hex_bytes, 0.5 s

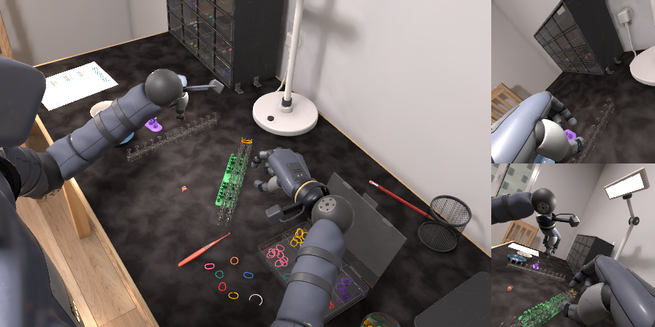R 61 725 724, -46 73 50, -20 -64 75, 13, tips 15 27 124, 15 67 125, 6 44 74, -10 40 66, -21 39 59. L -118 735 939, 4 98 22, 9 21 -97, 11, tips 15 -29 124, 15 -65 125, 6 -44 74, -10 -40 66, -21 -39 60. Camera 850, 3 69 72, 100 -5 0

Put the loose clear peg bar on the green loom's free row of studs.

83E84EA6E8C57325ACDBA8008008008008008008008008008008008008008008006B47C78DD8666A23BBE29800800800800800800800800800800800800800800800
